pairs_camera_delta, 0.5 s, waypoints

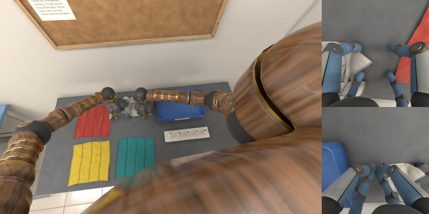R -116 46 1075, 0 43 90, -77 -58 27, 3, tips 0 -10 179, 11 2 181, -2 13 179, -12 1 179. L -325 40 1115, 0 43 90, -50 78 -38, 104, tips 0 62 179, 62 0 179, 0 -62 179, -62 0 179. Base. Head -28 64. Camera 1861, 0 -43 -90

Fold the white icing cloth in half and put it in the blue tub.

R: position x=+0 y=+0 z=+0 grip=-3 thumb thumb_x=+0 thumb_y=+4 thumb_z=-3 index index_x=-8 index_y=+0 index_z=-4 middle middle_x=+0 middle_y=-5 middle_z=-2 ring ring_x=+4 ring_y=+2 ring_z=-2 | L: position x=+5 y=+0 z=+2 rotation rx=-0.3 ry=+0.1 rz=+0.0 grip=-50 thumb thumb_x=+0 thumb_y=-17 thumb_z=-2 index index_x=-22 index_y=+0 index_z=-4 middle middle_x=+0 middle_y=+22 middle_z=-4 ring ring_x=+21 ring_y=+0 ring_z=-4
